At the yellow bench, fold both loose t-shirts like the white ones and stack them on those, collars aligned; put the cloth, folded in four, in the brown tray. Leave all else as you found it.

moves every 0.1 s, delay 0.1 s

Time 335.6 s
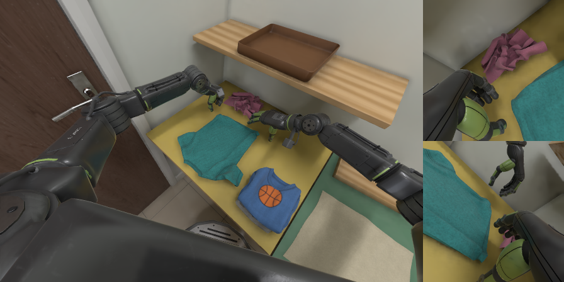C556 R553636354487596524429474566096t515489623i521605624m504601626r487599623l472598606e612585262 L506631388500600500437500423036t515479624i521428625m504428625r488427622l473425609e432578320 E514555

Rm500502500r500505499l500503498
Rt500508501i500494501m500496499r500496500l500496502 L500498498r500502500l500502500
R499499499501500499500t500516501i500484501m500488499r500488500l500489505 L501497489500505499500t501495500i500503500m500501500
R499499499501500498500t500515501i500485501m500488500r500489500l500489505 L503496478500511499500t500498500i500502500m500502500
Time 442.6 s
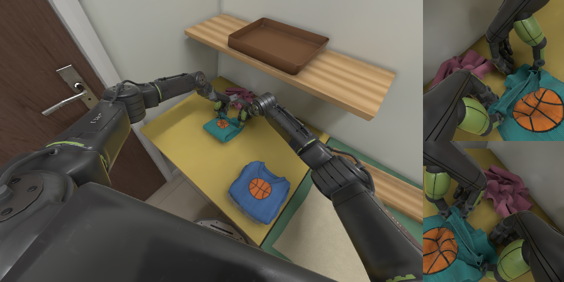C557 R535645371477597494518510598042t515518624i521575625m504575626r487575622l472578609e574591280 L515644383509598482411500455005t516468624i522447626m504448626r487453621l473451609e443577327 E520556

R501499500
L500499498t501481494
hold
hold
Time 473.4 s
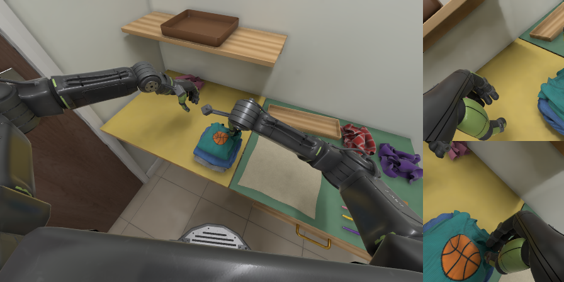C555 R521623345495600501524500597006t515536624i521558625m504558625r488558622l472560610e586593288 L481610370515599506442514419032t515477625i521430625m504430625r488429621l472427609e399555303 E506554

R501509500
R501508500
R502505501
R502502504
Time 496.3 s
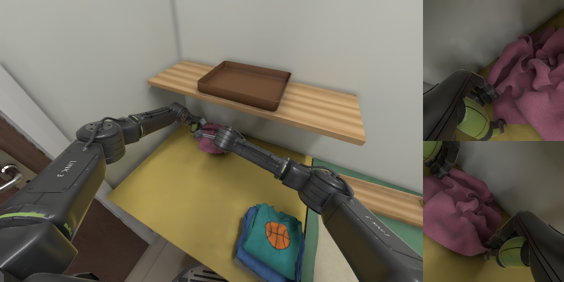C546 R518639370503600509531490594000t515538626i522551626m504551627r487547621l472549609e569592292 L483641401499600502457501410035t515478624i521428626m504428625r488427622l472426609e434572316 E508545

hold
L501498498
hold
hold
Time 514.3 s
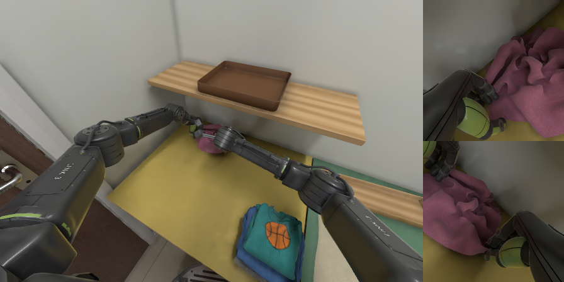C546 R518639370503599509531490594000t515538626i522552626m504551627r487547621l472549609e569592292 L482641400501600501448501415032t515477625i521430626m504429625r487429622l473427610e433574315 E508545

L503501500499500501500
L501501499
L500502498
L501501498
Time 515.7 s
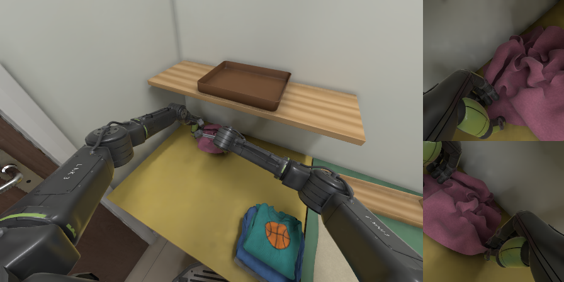C546 R518639370503600509531490594000t515538626i522552626m504551627r487547621l472549609e569592292 L484643401500600500448500415025t515473624i521432625m504432625r487432622l473430610e438576315 E508545

Lt500497500i500504500r500505500l500505500
Lt500497500i500504500m500504500r500505500l500506500
Lt500497500i500504500m500504500r500506500l500506500
Lt500496500i500504500m500504500r500506500l500506500
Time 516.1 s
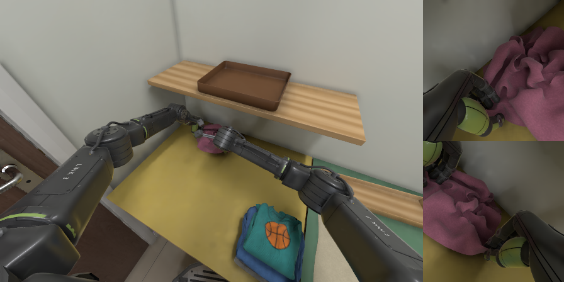C546 R518639370503600509531490594000t515538626i522552626m504551627r487547621l472549609e569592292 L484643401500600500448500415017t515469624i521437625m504437625r487438622l472435610e437576315 E508545

Lt500496500i500504500m500504500r500506500l500506500
Lt500496500i500504500m500504500r500506500l500506499
Lt500495500i500504500m500504500r500506500l500506499
L499502498t500494500i500504500m500505500r500506500l500506500
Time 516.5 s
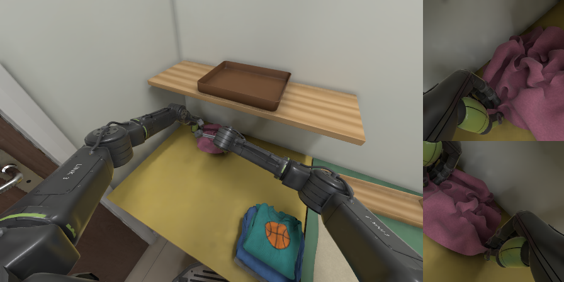C546 R518639370503599509531490594000t515538626i522552626m504551627r487547621l472549609e569592293 L484643401500600500448500415009t515466625i521441625m504442625r487445622l472443610e437576315 E508545

Lt500493499i500505500m500505500r500506500l500505500
L500502498t499493499i500505500m500505500l501505500
Lt499493499i500505500m500505500
Lt500493499i500506499m500505500
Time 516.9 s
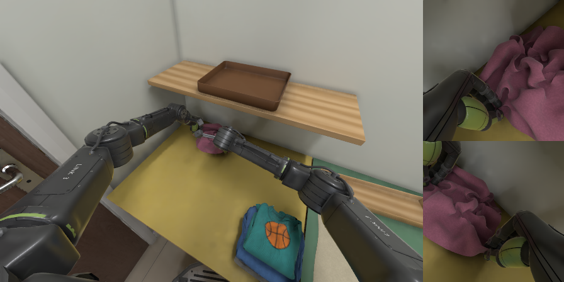C546 R518639370503600509531490594000t515538626i522552626m504551627r487547621l472549609e569592293 L483643401500600500448500415001t515463625i521446626m504448625r487452622l472450609e437576316 E508545

Lt500491499i500506499m500505500
Lt500493498i500503499m500502499
Lt501486496i499507498m501503498
L499503497t501480493i499510496m501505497
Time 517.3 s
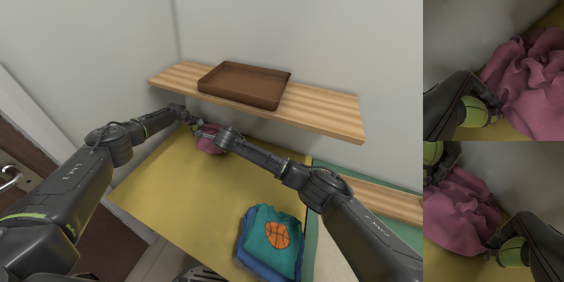C546 R518639370503600509531490594000t515538626i522552626m504551627r487547621l472549609e569592293 L484642401500600500448500415000t515463626i522448626m503451626r487453622l473452609e437576316 E508545

Lt502479493
Li499510496
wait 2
L499499497501500500500
L499497497e494495499
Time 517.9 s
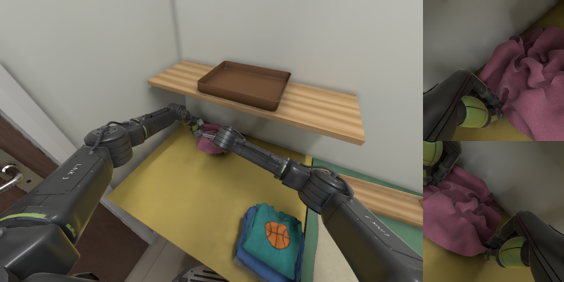C546 R518639370503599509531490594000t515538626i522552626m504551627r487547621l472549609e569592293 L483643401500600500448500415000t515462626i522448626m504450626r487453622l473452609e437576316 E508545

L499494497502500499500
L500491497
L500491497501500499500
L500491497501500499500
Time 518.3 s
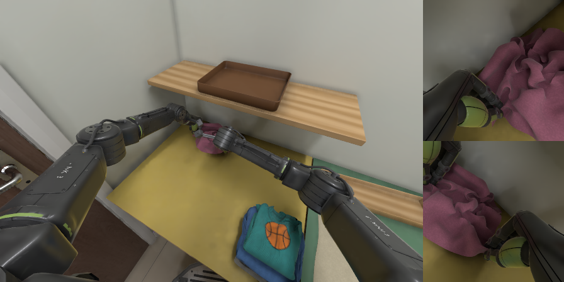C546 R518639370503600509531490594000t515538626i522552626m504551627r487547621l472549609e569592292 L483641400501600502448502415000t515461626i522448626m504451626r487453622l473452609e433573315 E508545

hold
hold
hold
hold
B494500501
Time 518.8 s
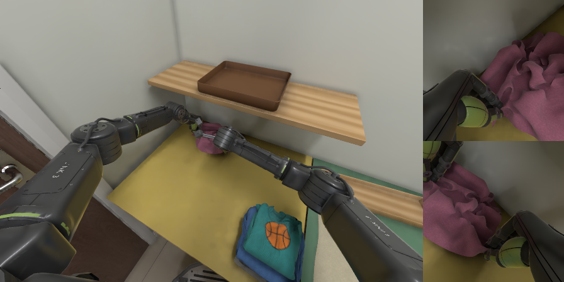C546 R518639370503600509531490594000t515538626i522552626m504551627r487547621l472549609e569592292 L483639400502600503448503415000t515461626i522448626m504451626r487453622l473452609e431572315 E508545

B484500502
B472501504
B461501506
L500496496501500500500 B451501508
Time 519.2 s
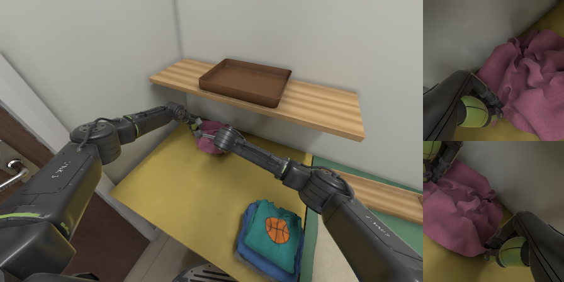C546 R518640369503600509531490594000t515538626i522552626m504551627r487547621l472549609e569592290 L483640399502600502448503415000t515461626i522448626m504451626r487453622l473452609e430572313 E508545

B444500509
L501498497 B440500509
B438501510
B437501510
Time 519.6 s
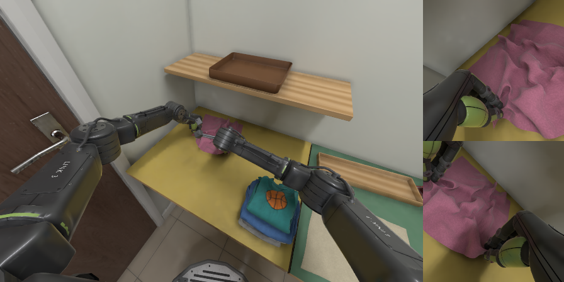C546 R518639369503599510531490594000t515538626i522552626m504551627r487547621l472549609e569592292 L483639400502600503448504415000t515461626i522448626m504451626r487453622l473452609e431572315 E508545

B439501509
B444501508
B451501508
B459500507
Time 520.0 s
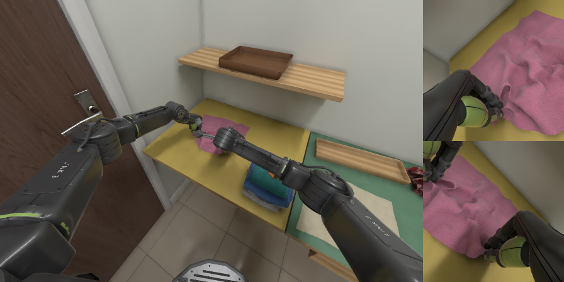C546 R518639370503599510531490594000t515538626i522552626m504551627r487547621l472549609e569592293 L483639400502600503448504415000t515461626i522448626m504451626r487453622l473452609e432573316 E508545

B470500505
B481500503
hold
hold
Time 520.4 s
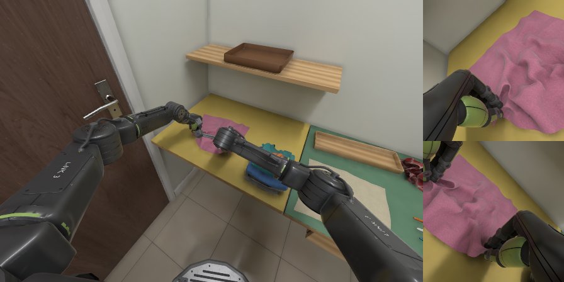C546 R518639371503599510531490594000t515538626i522552626m504551627r487547621l472549609e569592294 L483639401502600503448504415000t515461626i522448626m504451626r487453622l473452609e432573317 E508545

hold
hold
hold
hold
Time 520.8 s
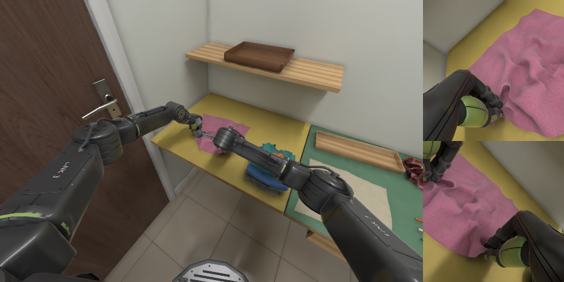C546 R518640370503600509531490594000t515538626i522552626m504551627r487547621l472549609e568592292 L483640400502600502448503415000t515461626i522448626m504451626r487453622l473452609e431573314 E508545

hold
hold
hold
hold
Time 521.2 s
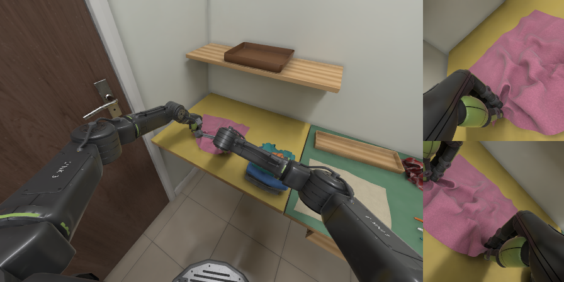C546 R518639370503599509531490594000t515538626i522552626m504551627r487547621l472549609e569592292 L483639400502600503448504415000t515461626i522448626m504451626r487453622l473452609e431572315 E508545

R500491493501503500500 L494490498503500499500
R499484487502505499500 L487482499505501497500
R498482485503506499500 L484479499506501496500
R497482486503506499500 L486480498506500496500
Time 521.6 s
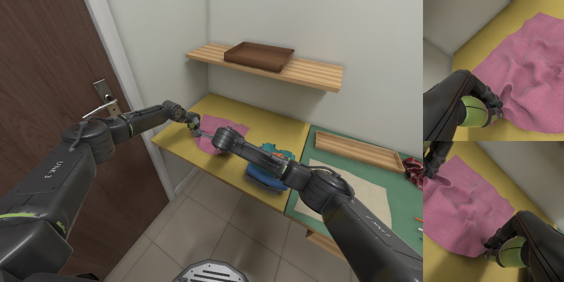C546 R518636367504599511535489593000t515538626i522552626m504551627r487547621l472549609e569592292 L480635400504600507448508415000t515461626i522448626m504451626r487453622l473452609e426571314 E508545

R497479488504504498500 L489478497506500497500
R496476490505502497500 L493475495506500497500
R495475490506501497500 L494474493506500496500
R495474490506500497500e499491505 L494474493505500496500
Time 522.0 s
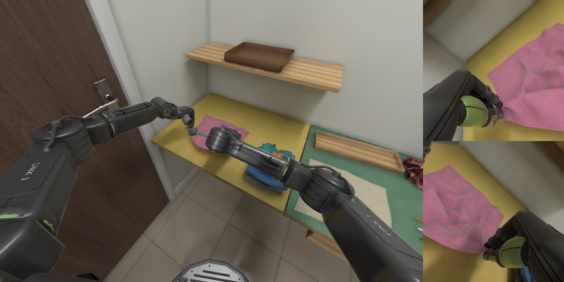C546 R516627363508598517540482590000t515538626i522552626m504551627r487547621l472549609e569591293 L475626400509598516448518417000t515461626i522448626m504451626r487453622l473452609e415568311 E508545

R495473491506500497500e499490505 L493474493505500497500e482489492
R496474491506501498500e497491505 L494473493506500497500e483489492
R495474490506501498500 L494474493506501496500
R495476491506500497500 L494475494505501496500
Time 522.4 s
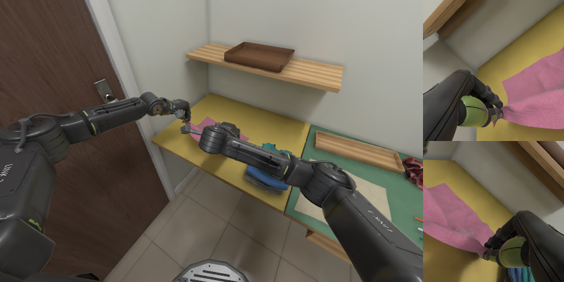C546 R514616359512596526540472587000t515538626i522552626m504551627r487547621l472549609e569588295 L472615398515596524450528419000t515461626i522448626m504451626r487453622l473452609e406563307 E508545

R497485494 L496484496503500498500
hold
R502499499
L502499499
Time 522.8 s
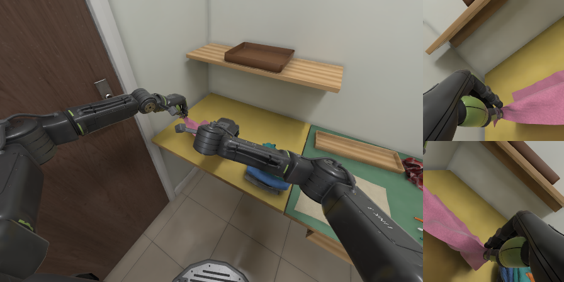C546 R513609357514594531539466585000t515538626i522552626m504551627r487547621l472549609e568585296 L470608397518594529450534420000t515461626i522448626m504451626r487453622l473452609e402562305 E508545

hold
hold
hold
R498490496502500499500 L498490496502500499500
R496481493504499499500 L495481493504500498500
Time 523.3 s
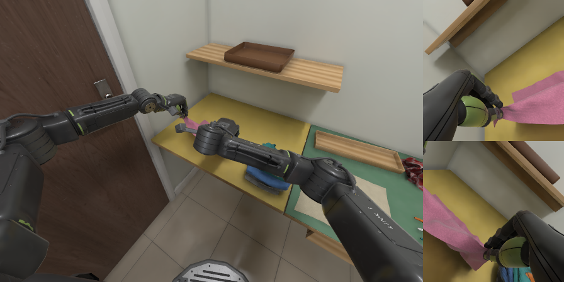C546 R513610357514594531539466586000t515538626i522552626m504551627r487547621l472549609e568585296 L471608396518594529450534420000t515461626i522448626m504451626r487453622l473452609e402562305 E508545

R495477492505499498500 L494477492504500498500
R496477492504499498500 L495477493504500498500
R496478492504499498500 L495478493504500498500
R496479492504499498500e497489504 L495478493504500497500
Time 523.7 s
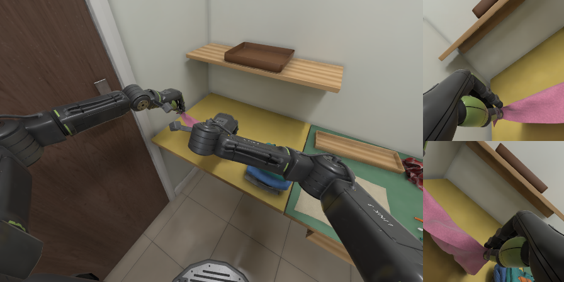C546 R511601355517592537537460584000t515538626i522552626m504551627r487547621l472549609e567582297 L468599394521591534451540422000t515461626i522448626m504451626r487453622l473452609e397560301 E508545

R496479492504499498500e498488504 L495478493503500497500
R496478492504499499500e496488504 L495477493504500498500
R495476492505499499500e497484505 L495476493504500498500
R495474493505498498500e501461509 L496474494504500497500
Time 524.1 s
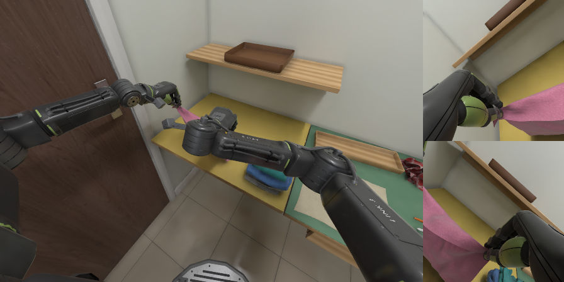C546 R508592352518589543534454582000t515538626i522552626m504551627r487547621l472549609e565578299 L465590392525588540453547425000t515461626i522448626m504451626r487453622l473452609e392558297 E508545

R497473493505498498500e503450509 L496473494504500497500
R498473493505499498500e502454505 L496473494505500497500
R497473493504499498500e498459503 L497473493505500498500
R497475493504499498500e497464500 L496475494504500498500
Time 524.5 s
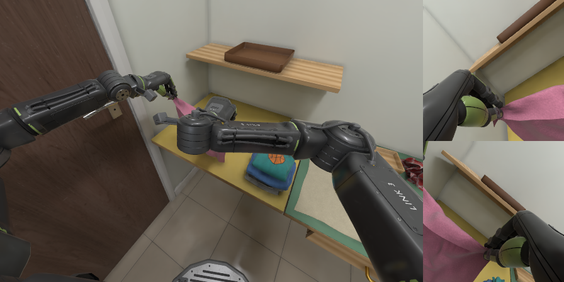C546 R507581350520584550531446578000t515538626i522552626m504551627r487547621l472549609e566560302 L463579390529584545456554428000t515461626i522448626m504451626r487453622l473452609e389556293 E508545

R499486495e498480500 L498485496e498499495
L500493498501500499500e500496500
R501497500
hold
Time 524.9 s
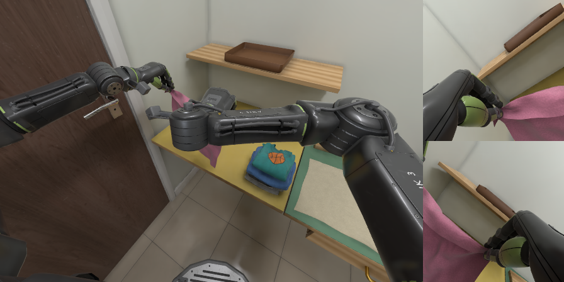C546 R506573348521582553529443577000t515538626i522552626m504551627r487547621l472549609e565550303 L462572389531582549457558431000t515460626i522447626m504451626r487453622l473452609e387554292 E508545

hold
hold
R500498498501499500500
R500498498 L501499498
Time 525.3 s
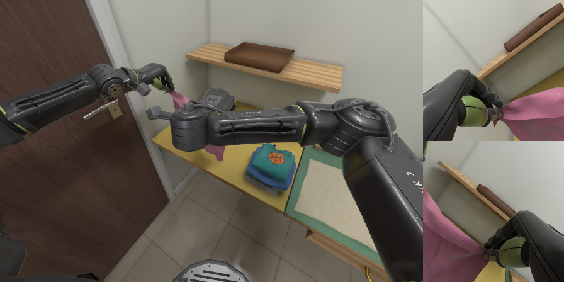C546 R506574348521582553529443577000t515538626i522552626m504551627r487547621l472549609e565550302 L462572389531582549457558430000t515460626i522447626m504451626r487453622l473452609e387554291 E508545

hold
hold
hold
hold
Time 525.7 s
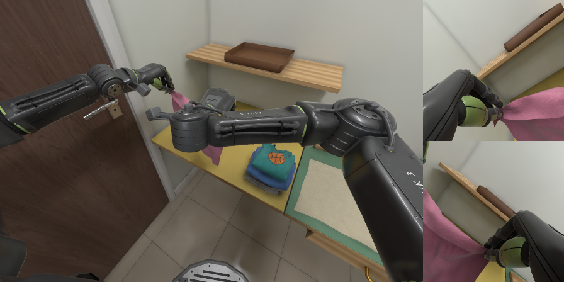C546 R505574348521582554529442577000t515538626i522552626m504551627r487547621l472549609e565550302 L462573389531582549457558430000t515460626i522447626m504451626r487453622l473452609e387554291 E508545

hold
hold
hold
hold
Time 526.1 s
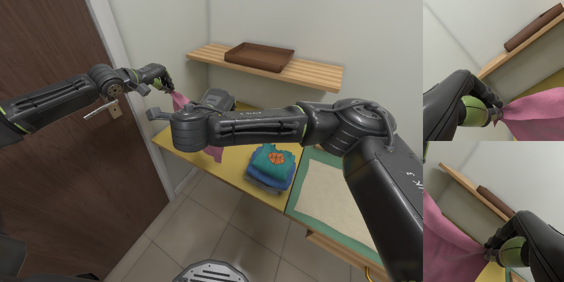C546 R505574348521582554529442577000t515538626i522552626m504551627r487547621l472549609e565550302 L462573389531582549457558430000t515460626i522447626m504451626r487453622l473452609e387554291 E508545

hold
hold
hold
hold
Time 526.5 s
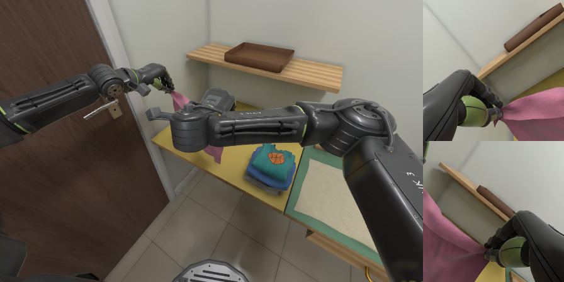C546 R505574348521582554529442577000t515538626i522552626m504551627r487547621l472549609e565550302 L462573389531582549457558430000t515460626i522447626m504451626r487453622l473452609e387554291 E508545

hold
hold
hold
hold
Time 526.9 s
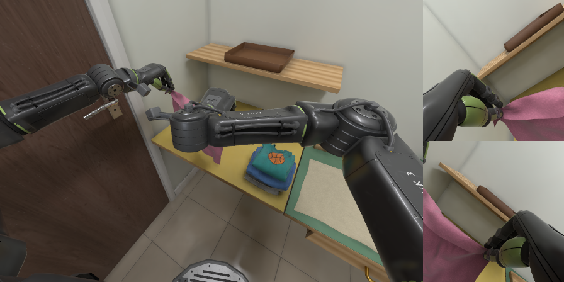C546 R505574348521582554529442577000t515538626i522552626m504551627r487547621l472549609e565550302 L462573389531582549457558430000t515460626i522447626m504451626r487453622l473452609e387554291 E508545

hold
hold
hold
hold
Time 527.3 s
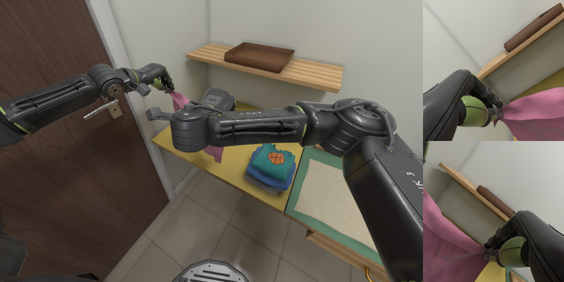C546 R505574348521582554529442577000t515538626i522552626m504551627r487547621l472549609e565550302 L462573389531582549457558430000t515460626i522447626m504451626r487453622l473452609e387554291 E508545

hold
hold
hold
hold
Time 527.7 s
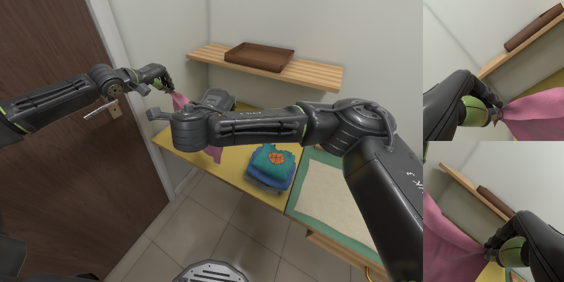C546 R505574348521582554529442577000t515538626i522552626m504551627r487547621l472549609e565550302 L462573389531582549457558430000t515460626i522447626m504451626r487453622l473452609e387554291 E508545

hold
R502506500 L502506500500500501500
R503513501499500501500 L503513502499500501500
R504516502 L504516502
R505515503499501500500 L505515503
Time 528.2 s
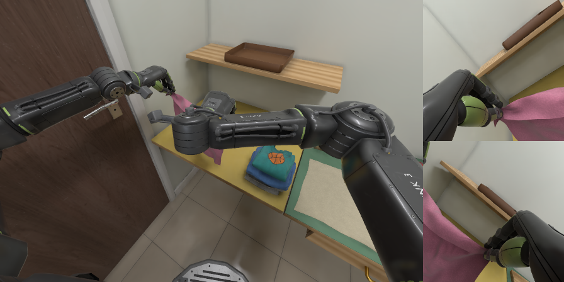C546 R506577349520582553529443577000t515538626i522552626m504551627r487547621l472549609e566552302 L463576389530582548457557430000t515460626i522447626m504451626r487453622l473452609e388555292 E508545

R508512506499500500500e506504499 L508512506499500501500
R511509510499500501500e510503499 L512508510499501501500
R514508512499500501500e512504499 L514507512499501501500
R514508513498500501500e511503499 L514508512499501501500
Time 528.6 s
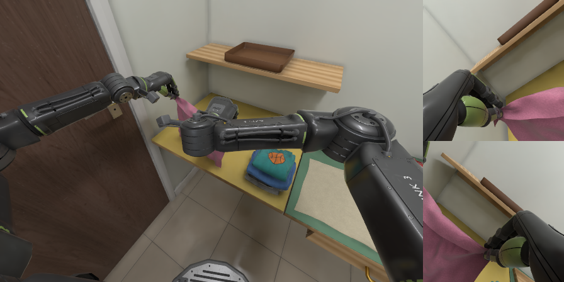C546 R509583352520583552529445578000t515538626i522552626m504551627r487547621l472549609e569555302 L466582393530583547456555429000t515460626i522447626m504451626r487453622l473452609e391557296 E508545

R513508513 L513509512
R512508512499500501500 L512507512499500501500
R512511511499500501500 L512510510
R511513510499501501500 L511513510499501501500
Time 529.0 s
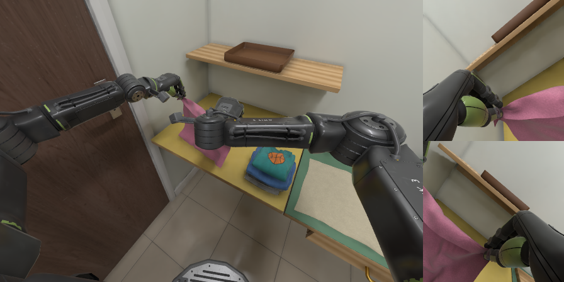C546 R514587358519585550530447579000t515538626i522552626m504551627r487547621l472549609e573556301 L471586398529585545454553429000t515460626i522447626m504451626r487453622l473452609e397558301 E508545

R510513509499501500500 L510515510499501501500
R510514509499501500500 L510513509499500501500
R511514510498501501500 L510513509499500501500
R510514510498501501500 L510513509499501501500
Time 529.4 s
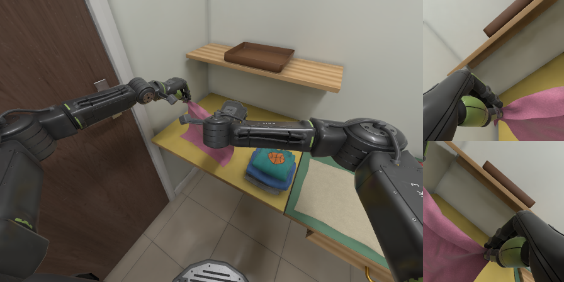C546 R519593362519586548532449580000t515538626i522552626m504551627r487547621l472549609e576560300 L475592403528586543453551428000t515460626i522447626m504451626r487453622l473452609e403560305 E508545

R510514509499501501500e502506499 L510514509499501501500
R510514509499501501500e502505499 L510515509499500501500
R510515509499501501500e502505499 L510515508499500501500
R509516508499501501500e501508499 L509515507499500501500
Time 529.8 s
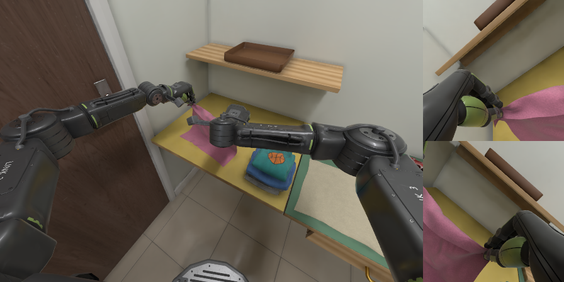C546 R523600367519587545534451581000t515538626i522552626m504551627r487547621l472549609e578563299 L479599408528587541451549428000t515461626i522447626m504451626r487453622l473452609e410562309 E508545

R508516507499501501500 L508517506499500501500
R508517506498501501500 L508517506499501501500
R508517507 L508516507499501501500
R508517507499501500500 L508517507498500502500
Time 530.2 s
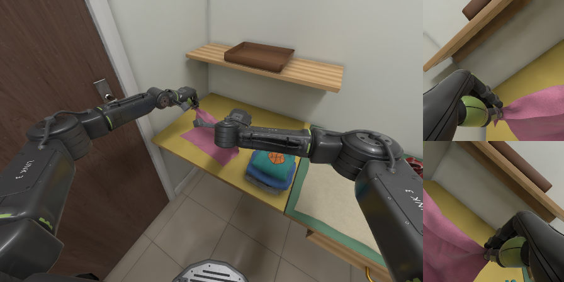C546 R526608371518589542536454581000t515538626i522552626m504551627r487547621l472549609e579566299 L483607411527588539450547427000t515461626i522447626m504451626r487453622l473452609e417566312 E508545

R508517507499502501500 L509516506
R507515506499501501500 L508515505499500501500
R504508503 L505509503
R502502500
